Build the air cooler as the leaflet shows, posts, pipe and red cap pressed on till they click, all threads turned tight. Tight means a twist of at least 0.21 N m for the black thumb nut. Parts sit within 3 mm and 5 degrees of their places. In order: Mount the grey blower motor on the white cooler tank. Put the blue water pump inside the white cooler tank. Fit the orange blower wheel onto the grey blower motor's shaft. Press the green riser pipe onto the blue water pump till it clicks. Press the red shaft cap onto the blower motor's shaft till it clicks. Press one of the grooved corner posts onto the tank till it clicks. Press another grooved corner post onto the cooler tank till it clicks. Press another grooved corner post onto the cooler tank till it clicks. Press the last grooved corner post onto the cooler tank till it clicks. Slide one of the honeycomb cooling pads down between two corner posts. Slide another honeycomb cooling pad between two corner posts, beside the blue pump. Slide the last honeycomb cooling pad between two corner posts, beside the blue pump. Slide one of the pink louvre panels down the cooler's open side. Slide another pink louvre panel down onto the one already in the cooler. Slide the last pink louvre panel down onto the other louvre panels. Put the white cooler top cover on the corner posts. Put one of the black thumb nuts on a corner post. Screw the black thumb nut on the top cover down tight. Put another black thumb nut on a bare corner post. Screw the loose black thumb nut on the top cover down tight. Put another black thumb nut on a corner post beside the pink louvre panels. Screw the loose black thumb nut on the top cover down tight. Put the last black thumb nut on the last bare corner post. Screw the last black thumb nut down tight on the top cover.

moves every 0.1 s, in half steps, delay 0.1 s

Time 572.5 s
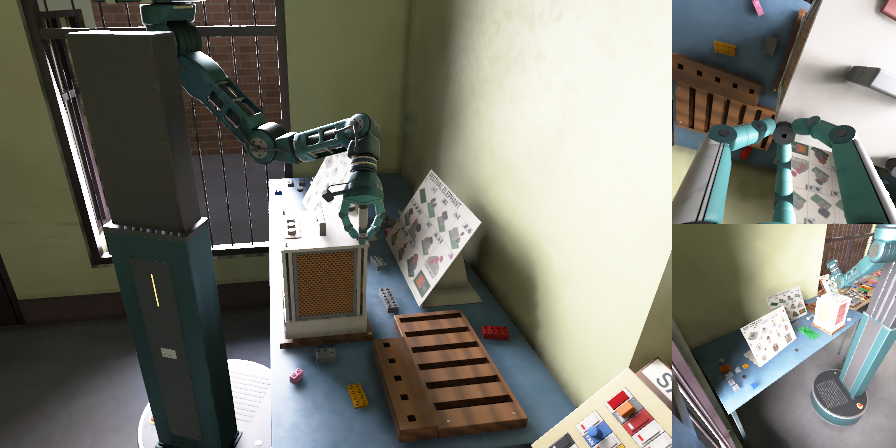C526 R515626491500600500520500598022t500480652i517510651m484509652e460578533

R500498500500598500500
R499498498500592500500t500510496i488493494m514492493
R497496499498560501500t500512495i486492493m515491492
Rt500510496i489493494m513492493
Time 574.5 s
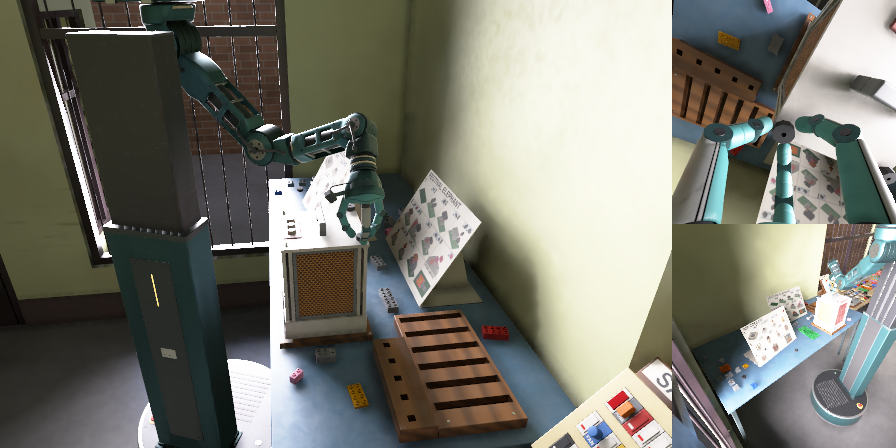C526 R515626491500600500473500596033t500475652i521512652m478512653e453586534

R499500498500402500500
R497500499499408498500
R499500498499440498500
hold
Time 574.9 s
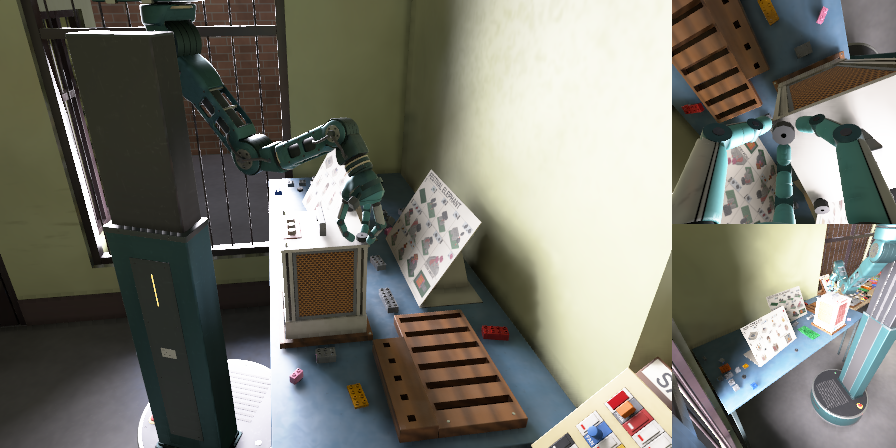C526 R515626491500600500423500564034t500474652i521512652m478513653e447590532

R500500500
hold
R498500501500500500500t500503500i498499500m503498499
R498500501t500505500i496498500m505497499
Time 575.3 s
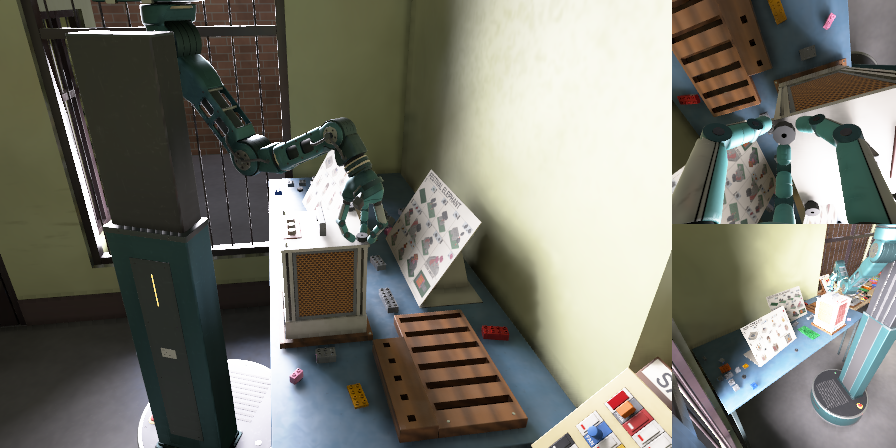C526 R515626491500600500422500563033t500475652i521512652m479512653e447590532

R500500500500502500500t500505500m505497500
R500500500500504500500t500501500i499500500m501499500
R500500500500512500500t500503499i496497498m505497498
R500500500501544502500t500506497i492495496m509495495
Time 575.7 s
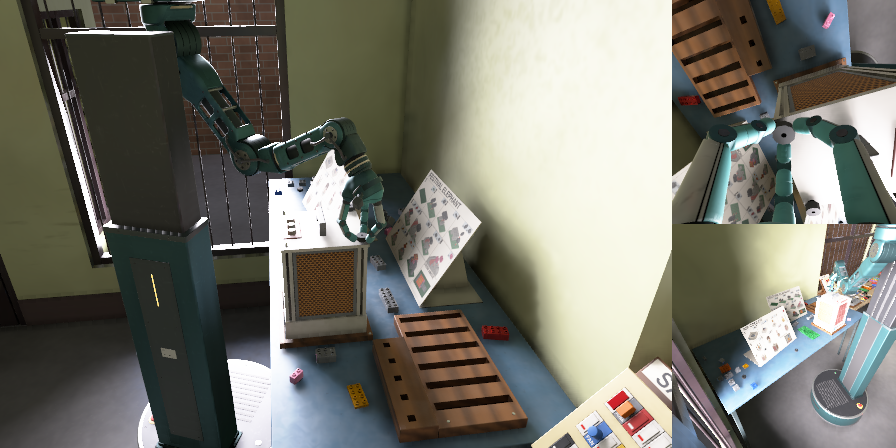C526 R515626491500600500425500566026t500479652i518510652m482511652e447590532

R500500500501578502500t500505498i494497498m507496497
R500500500500596500500t500506497i494497497m507496496
R500500500499598498500t500507497i493496497m509495496
R500498500498598501500t500508497i491495496m510494495
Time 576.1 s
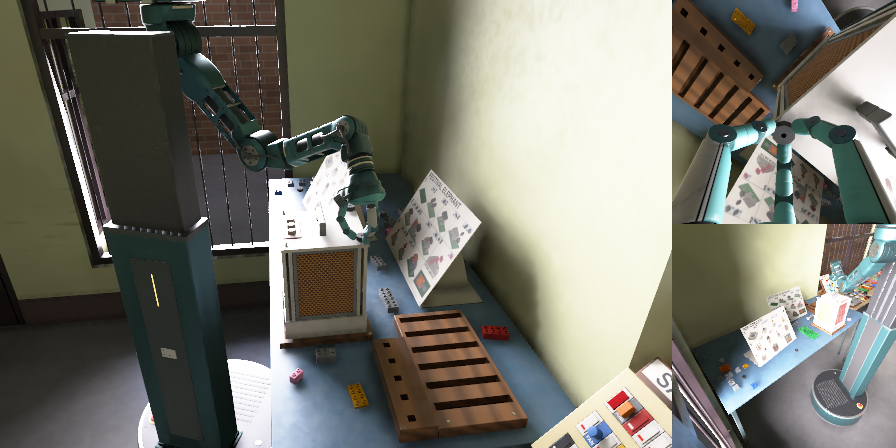C526 R515626491500600500476500597023t500480652i517510651m483510652e453586534

R500498500498600501500t500509496i489494494m512493494
R500498500500600500500t500510495i488493493m513492493
R500498500500598500500t500511495i487493493m514492493
R500498500500598500500
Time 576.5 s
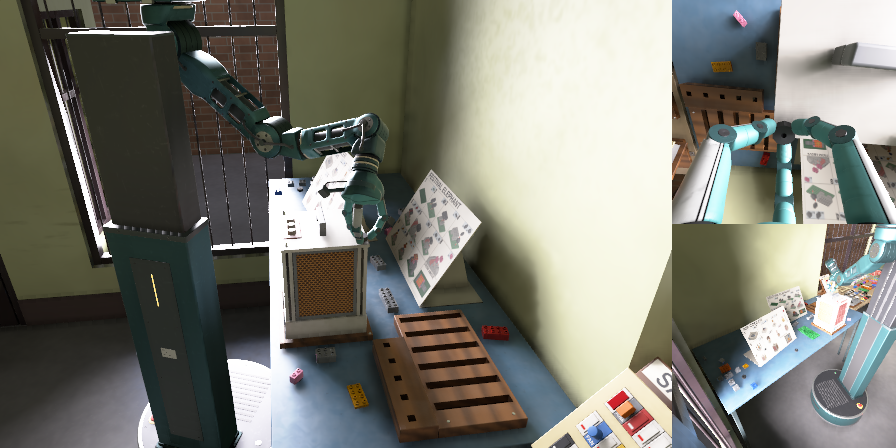C526 R515626491500600500545500589022t500481651i516509651m483510651e462575532

R500498500500592500500t500509496i489494494m512493494
R497498499500560500500t500508497i491494496m510494495
R497498499500524500500t500506497i492495496m508495496
hold
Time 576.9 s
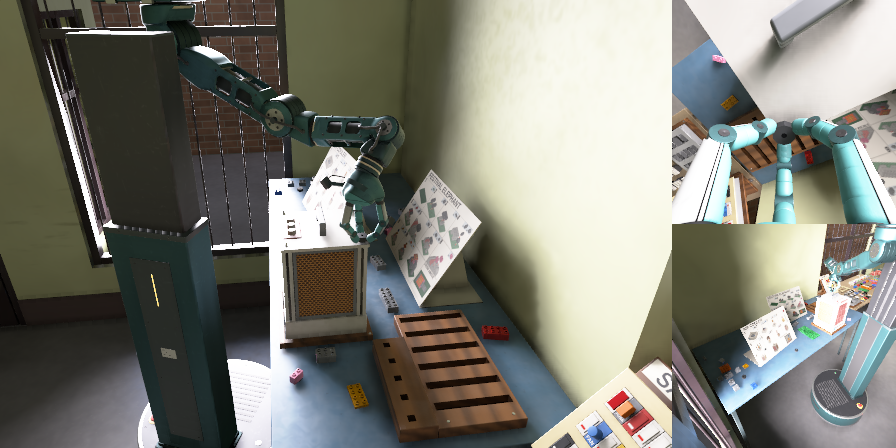C526 R515626491500600500579500562022t500481651i517510651m483510651e469564528

hold
Rt500505498i494496497m507496497
R500498500500498500500t500502499i498499499m502499499
R500498500500494500500t500499500i501500500m499500500
R500498500500486500500t500499500i501501500
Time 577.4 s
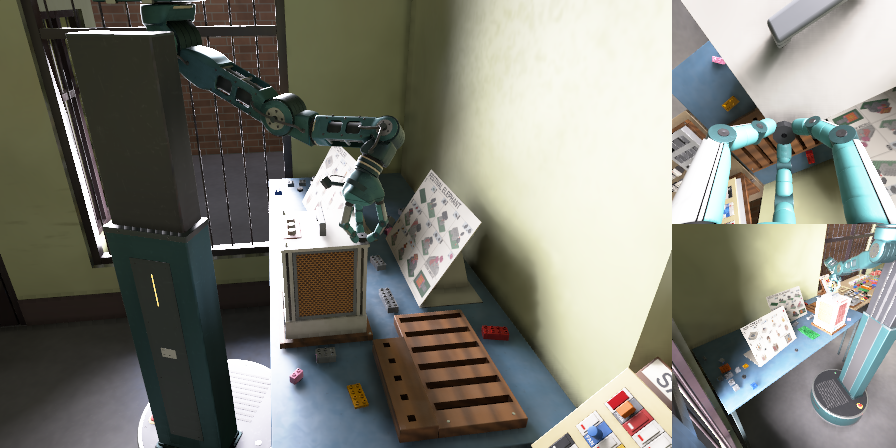C526 R515626491500600500578500562024t500480652i517510651m483510652e468564528

R500500500500456500500t500498500i501501500m499501500
R500500500500424500500t500498500i501501500m499501500
R498500501500406500500
R498500501500402500500
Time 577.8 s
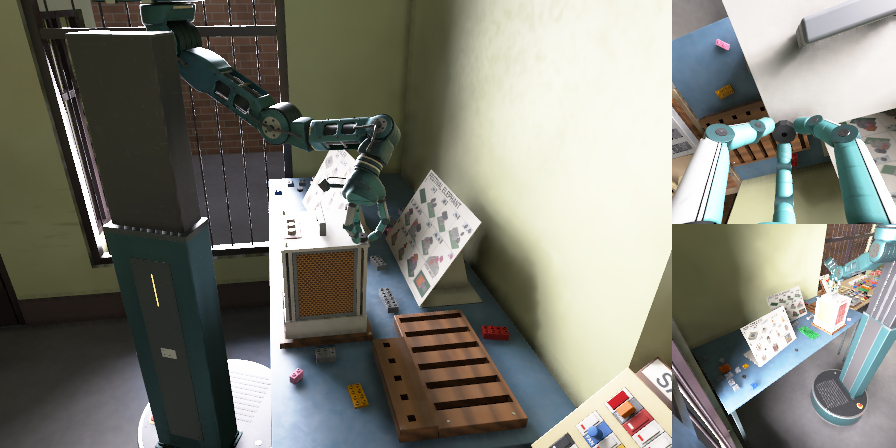C526 R516626491500600500550500587028t500477652i519511652m481511652e462575532

R497500499500402500500
R497500499500402500500m499501500
R497500499499400498500t500499500i501501500m498501500
R498502501499400498500t500498500
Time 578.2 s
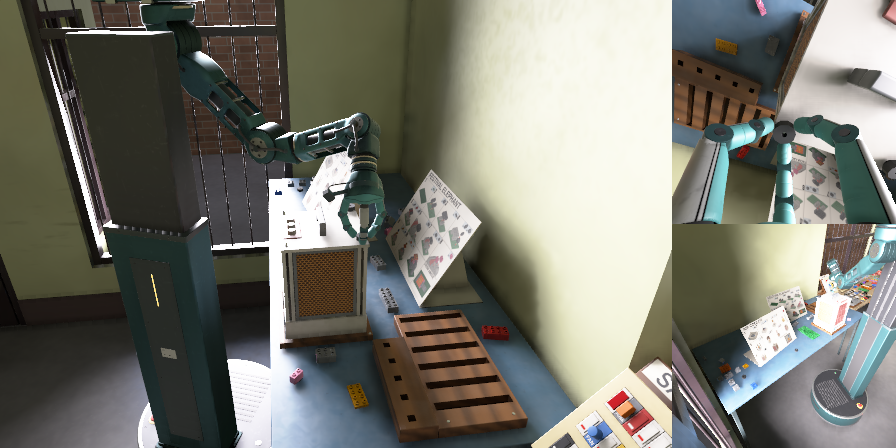C526 R515626491500600500482500598029t500477652i519511652m480511652e453586534

R498500501500402500500t500498501i502501501
R499500498500410500500
R499500498500440500500
Rm499500500
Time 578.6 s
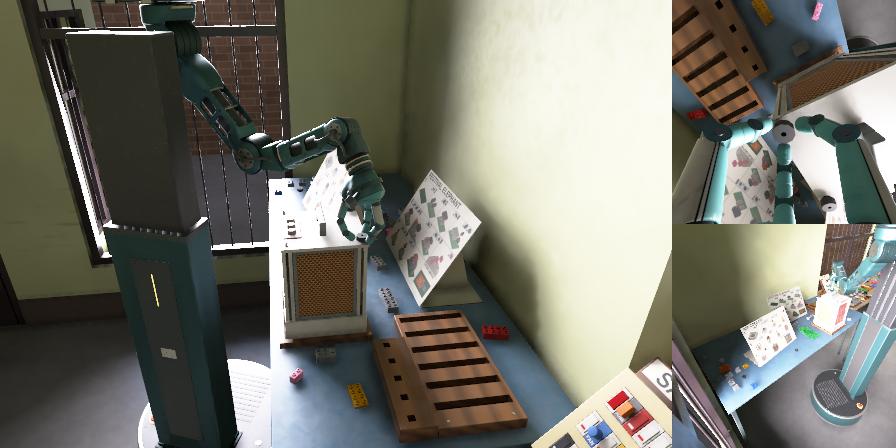C526 R515626491500600500425500566033t500475652i521512652m479512652e447590532

hold
R500500500
Rt500503500i497499500m502499500
Rt500505500i496497500m504498500
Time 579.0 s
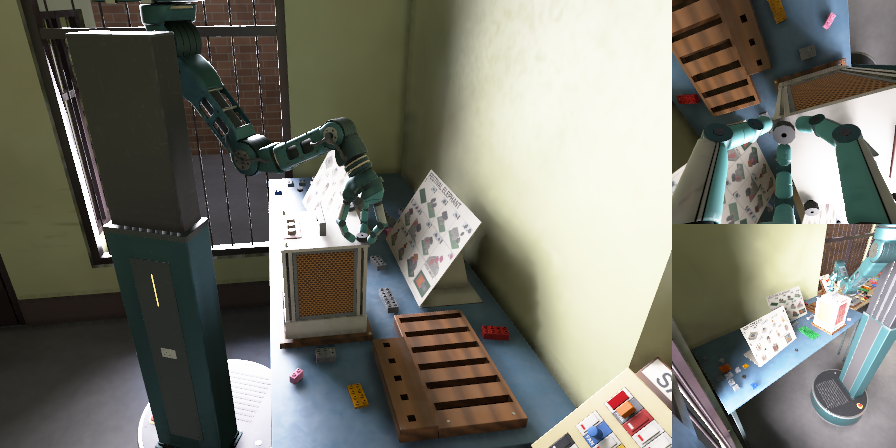C526 R515626491500600500422500563033t500475653i521512653m478512652e447590532

R500500500500502500500t500505500
R500500500500504500500t500501500i499500500m501499500
R500500500500512500500t500504498i495497497m504498498
R500500500500544500500t500508496i489494494m510494495
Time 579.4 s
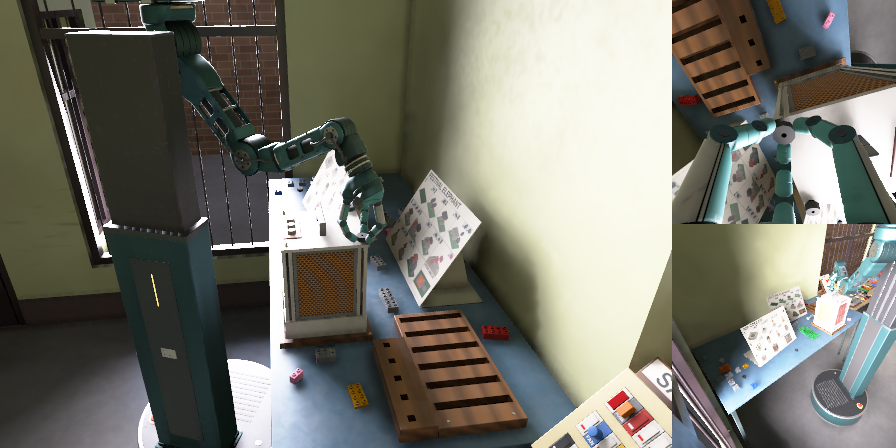C526 R515626491500600500424500565026t500479653i518511653m481511652e447590532

R500500500500578500500t500509496i488493494m511494495
R500500500500596500500i490494495
R500498500500598500500t500509497i489494495m511494495
R500498500498598501500t500510496i488493494m512493494
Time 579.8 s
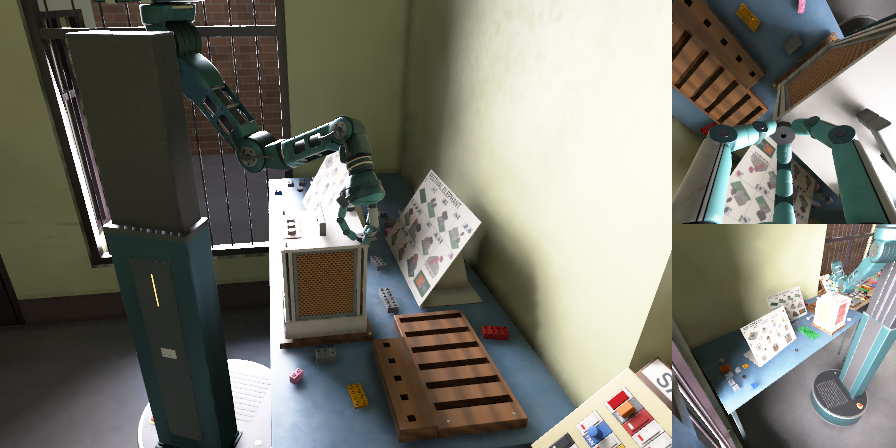C526 R515626491500600501468499595022t500481652i516509651m482510651e453586534

R500498500498598501500t500511495i486492493m514492493
R500498500500598500500t500511495
R502498499500598500500
R502498499500600500500
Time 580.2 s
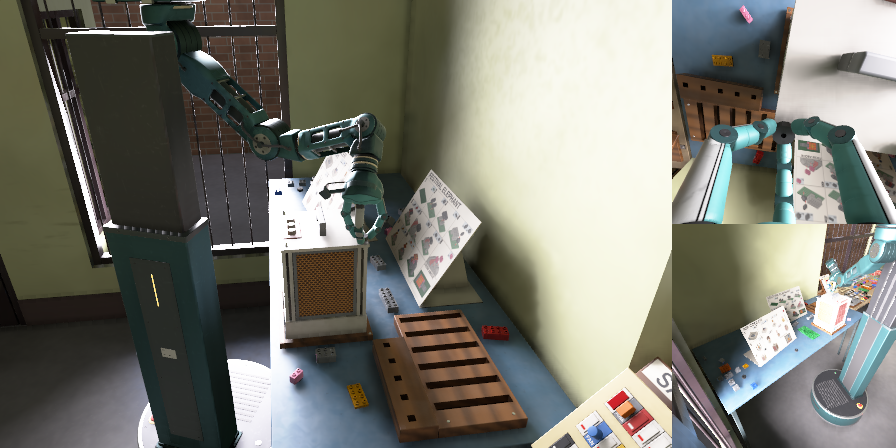C526 R515626491500600500536500593022t500481652i516509651m483510651e462575532

R500498500498594501500
R499498498500560500500
R499498498500524500500
hold
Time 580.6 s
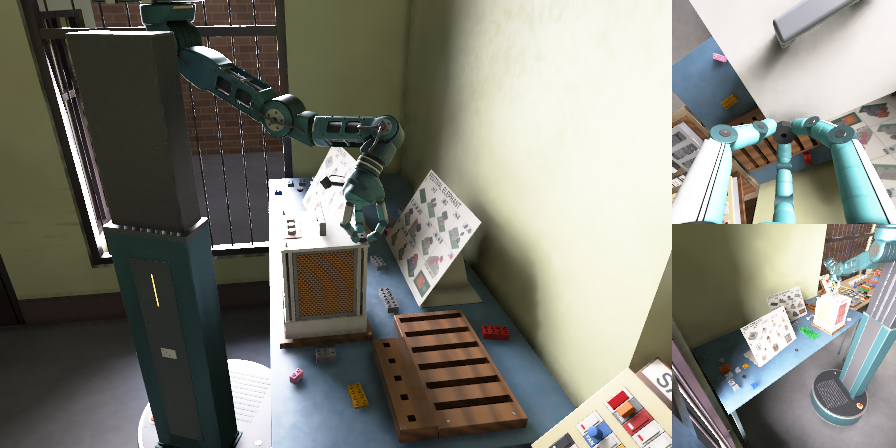C526 R515626491500600500579500562022t500481652i516509651m483510651e469563528

hold
hold
hold
R500498500500498500500t500506498i493496497m507496497
Rt500500501i499500500m500500501
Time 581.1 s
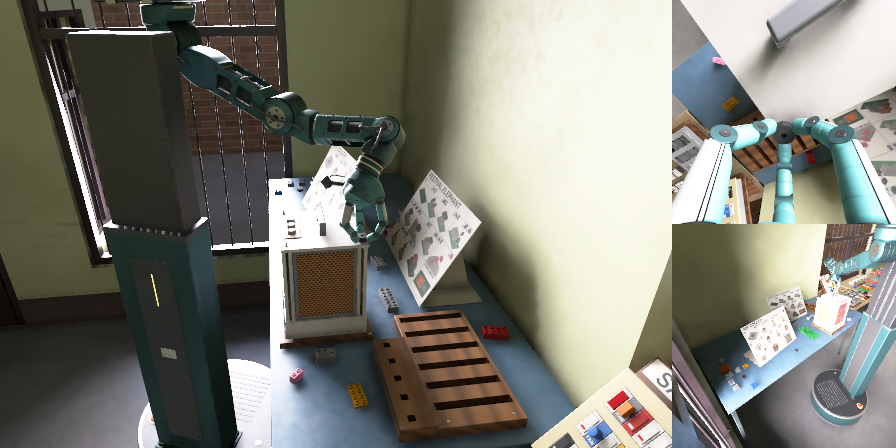C526 R515626491500600500579500561022t500481652i516509652m483510651e469563528

R500498500500496500500t500499500i501500500m499500500
R499500498500486500500t500499499i501501499m499501499
R500502500500456500500t500498499i501501499m498501499
R500502500502424499500t500497500i502501500m498501500
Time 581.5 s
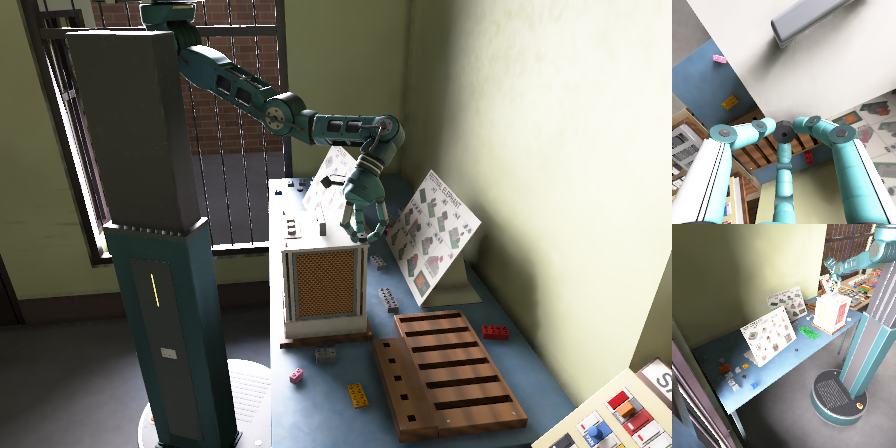C526 R515626491500600500574500568026t500479652i519511652m481511652e467567529

R498500501500406500500t500498500i501501500
R497498499500400500500
R498500501500400500500t500499500
R497500499500402500500i501501500
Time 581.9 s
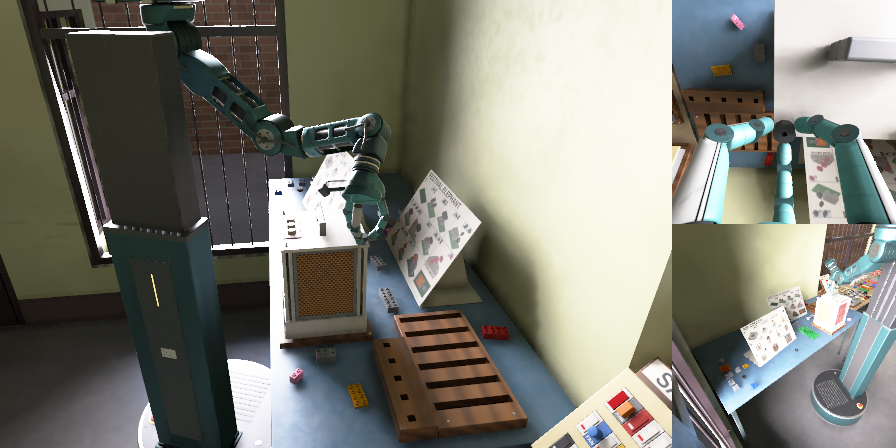C526 R515626491500600500516500599030t500477652i520512652m480512652e458582533

R497500499500402500500t500498500m499501500
R500500500499402498500
R500502500499402498500i501501501m499501501
R497500499500408500500
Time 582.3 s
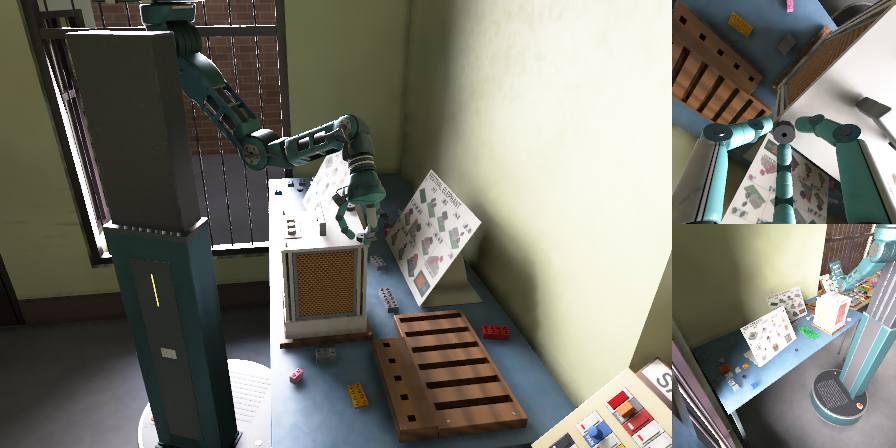C526 R516626491500600500449500586032t500475652i521512652m479512652e449589533

R497500499500440500500
hold
R500500500500496500500
R500500500
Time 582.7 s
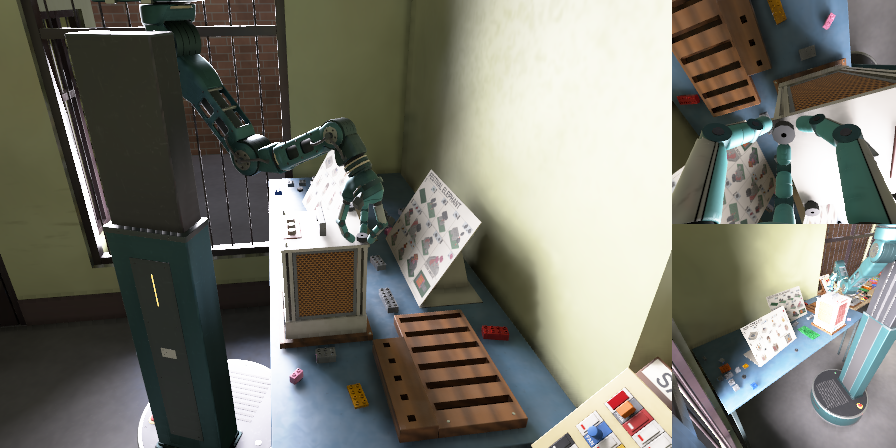C526 R515626491500600500422500563034t500475652i522513653m478513653e447590532

hold
Rt500502501i497498500m503498500
Rt500504501i495497500m505497500
R500500500500502500500
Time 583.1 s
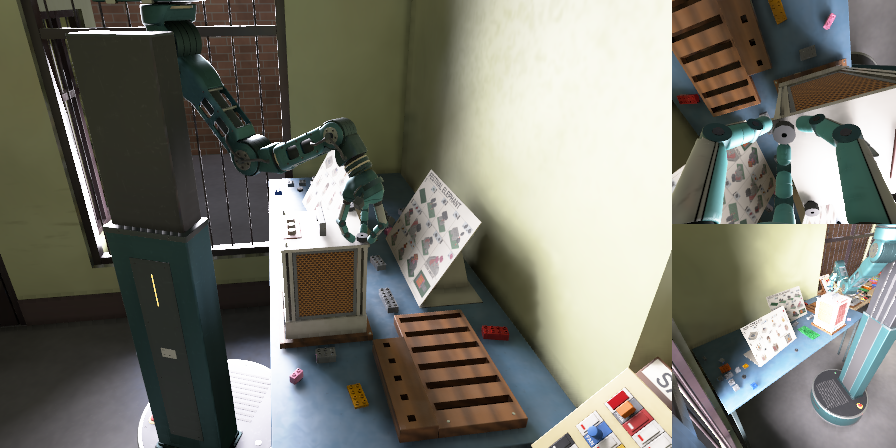C526 R515626491500600500422500563031t500476653i521512653m480512653e447590532

R500500500500506500500t500502499i497498499m503498499
R500500500500514500500t500506497i492495496m508495496
R500500500500544500500t500502500i498499500m502499500
R500500500500576500500t500501500i498499499m502499499
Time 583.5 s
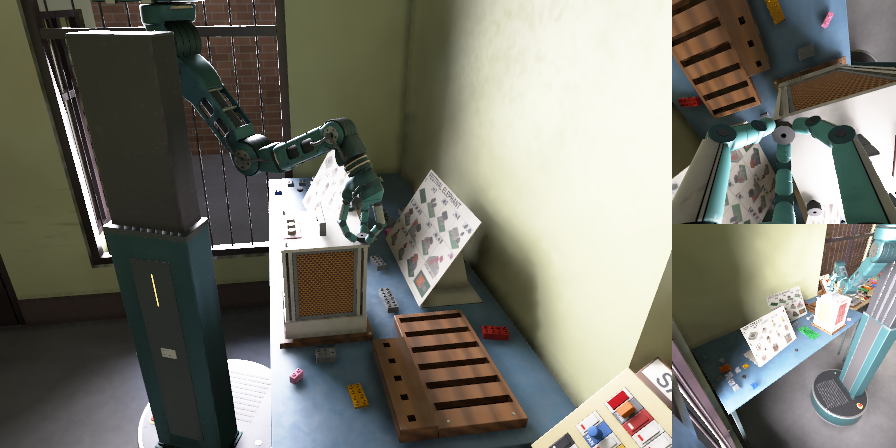C526 R515626491500600500427500569023t500480652i517510652m483510652e448590533

R501500502500594500500t500505498i492495496m509495496
R503500501500598500500t500510495i486492492m515491492
R502500499500598500500
R502498499500600500500t500511495i486492493m515491492
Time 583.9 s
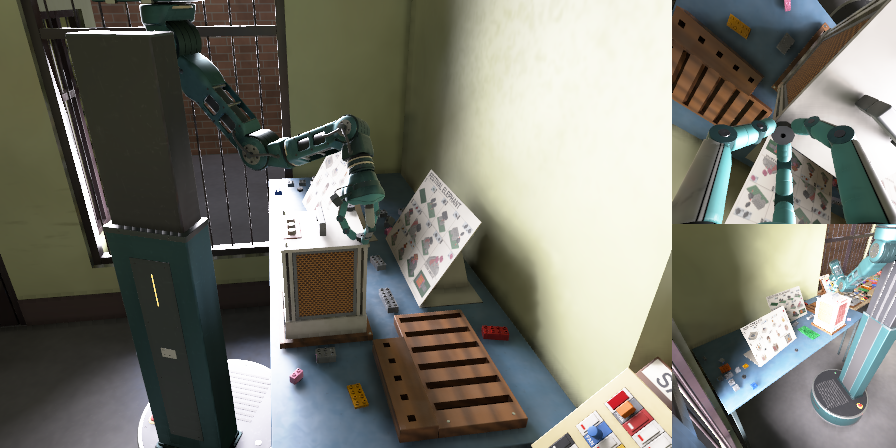C526 R515626491500600500485500599022t500480652i516509652m483510652e455584534

R502498499500600500500t500511495i485492492m516491491
R501498497498598501500
R501498497500598500500
R501498497500592500500
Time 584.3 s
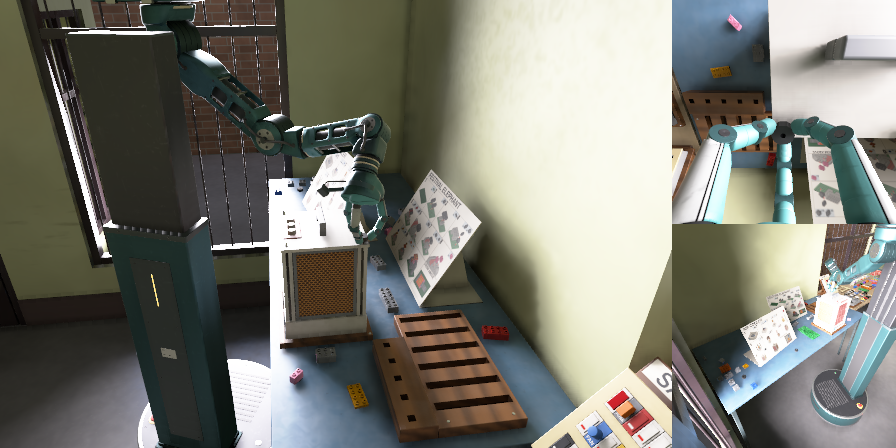C526 R515626491500600500552500585021t500480652i516509652m484509652e465571531

R499496498500560500500
R498496497501526502500
hold
hold
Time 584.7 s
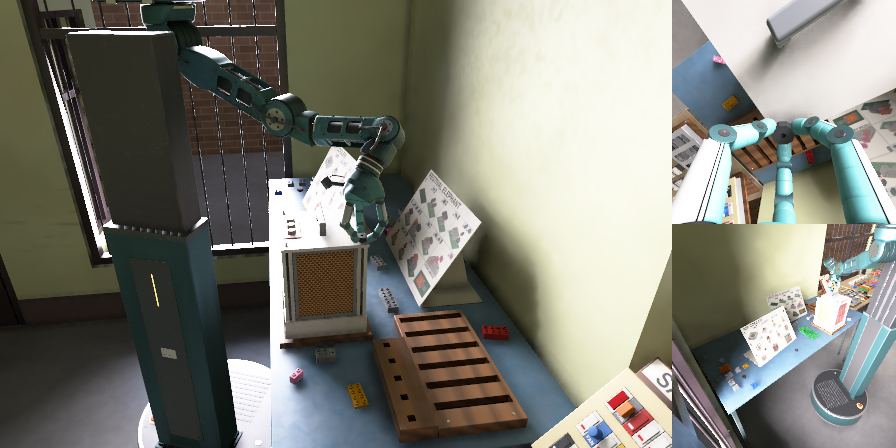C526 R515626491499600500579501561021t500480652i516509652m484509652e469562528

R499498498501498497500t500509496i489493494m512493494
R499498498501496497500t500503499i496498498m504497498
R499498498502494499500t500499500i501500500m499500500
R499498498500486500500t500499500i501501500
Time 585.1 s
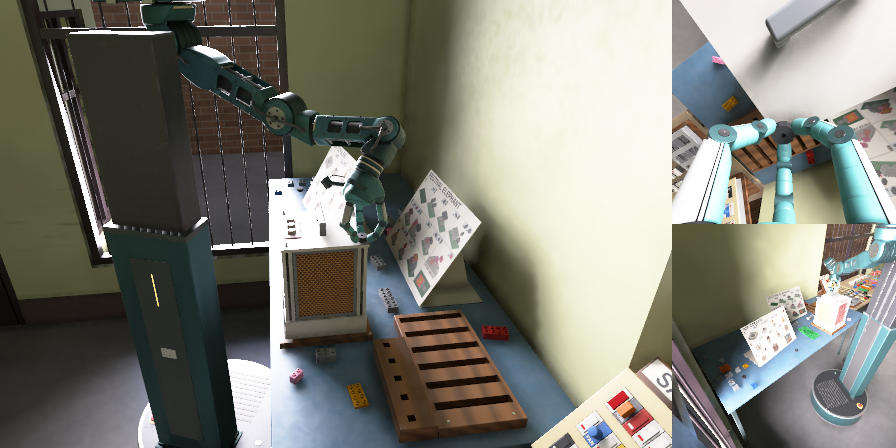C526 R515626491500600499578500562023t500480652i517510652m483510652e469564528

R501498497500456500500t500498500i501501500m499501500
R500500500502422499500t500497500i501501500m498501500
R498500501502404499500t500497500i501501499
R498500501500400500500
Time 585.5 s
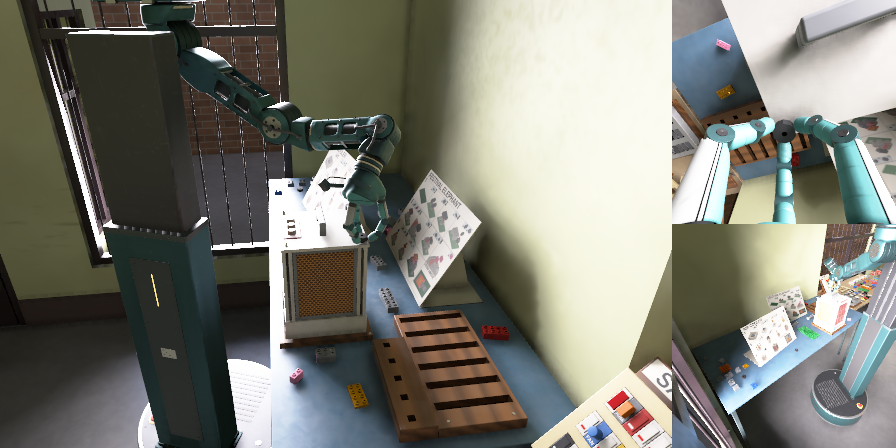C526 R516626491500600500550500587028t500477652i519511652m481511652e462576532

R498502501500402500500i502501500m498501500
R497502499500402500500m498501500
R497500499500402500500m498501500
R500500500500402500500t500499500
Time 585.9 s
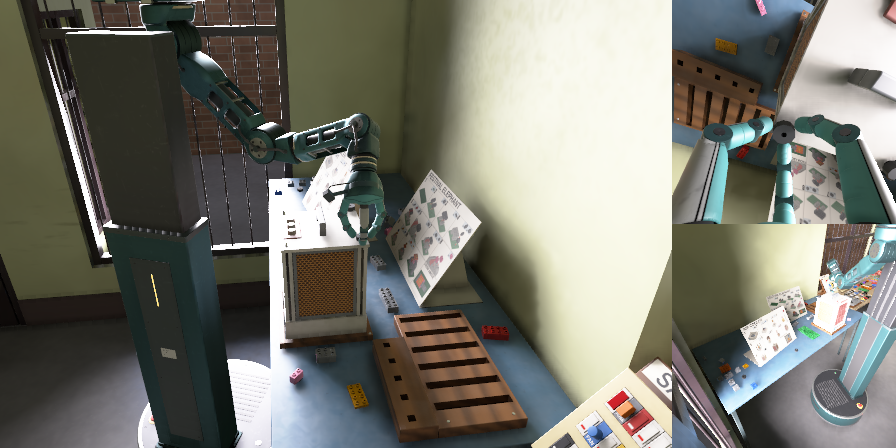C526 R515626491500600500482500598032t500476652i521512652m479512652e453586534

R500500500500402500500
R499500498499408498500i501501500
R499500498499440498500
hold
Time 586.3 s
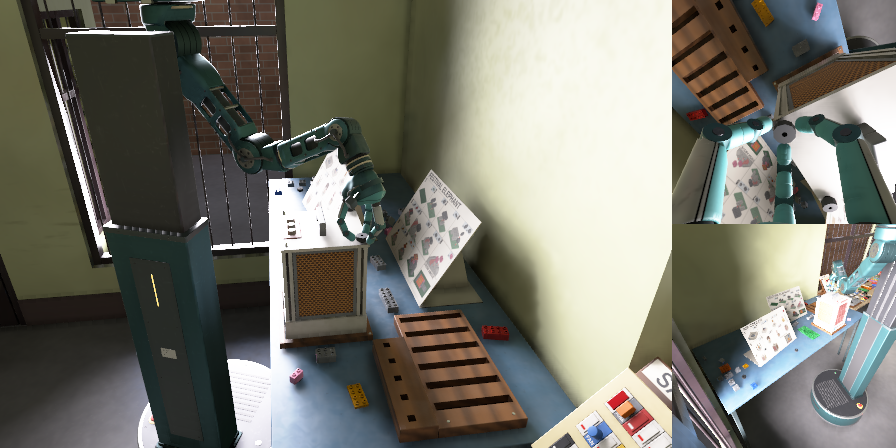C526 R515626491500600500425500566033t500475652i521512652m478512652e447590532

hold
hold
Rt500504500i496498500m504497500
hold
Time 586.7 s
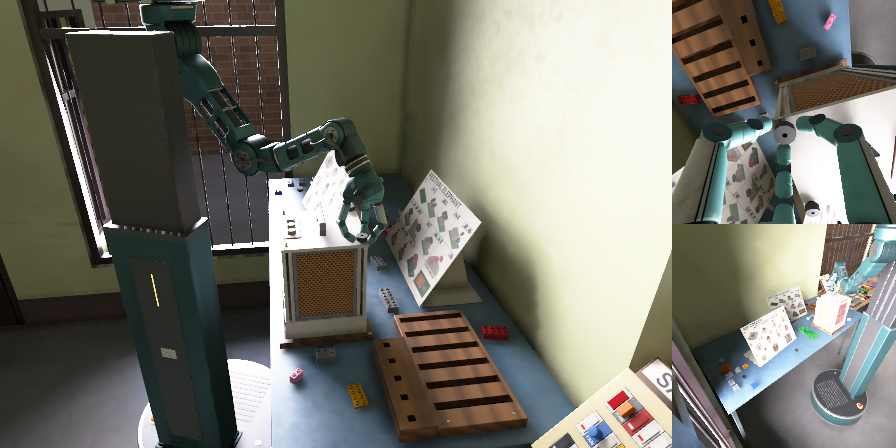C526 R516626491500600500422500563034t500475652i522513652m478512652e447590532

R497500499500504500500t500504500
R498500501500514500500t500501500m502499499
R498500501500544500500t500504499i494497498m507496497
R500500500500576500500t500508497i489494495m512493494
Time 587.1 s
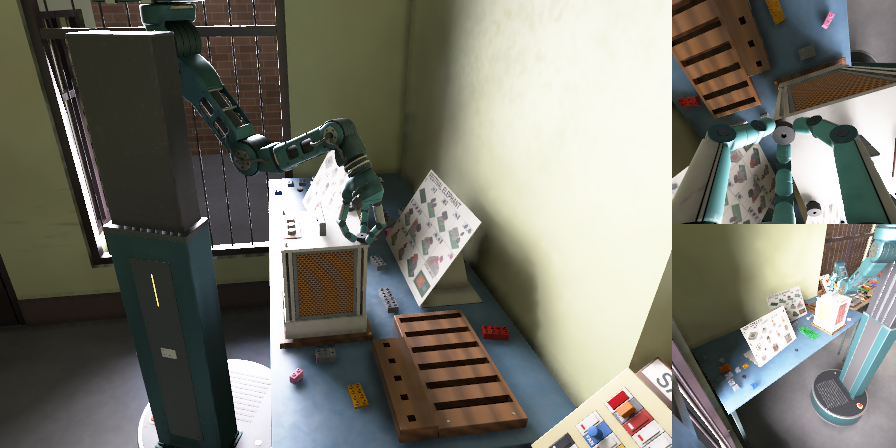C526 R515626491500600500427500569026t500479652i518511652m482510652e448590533

R500500500500594500500t500506497i493496496m509495496
R502500499500600500500t500507497i493496496m510494495
R502498499500600500500t500508496i491495495m511493494
R502498499500598500500t500509496i489494495m513492493
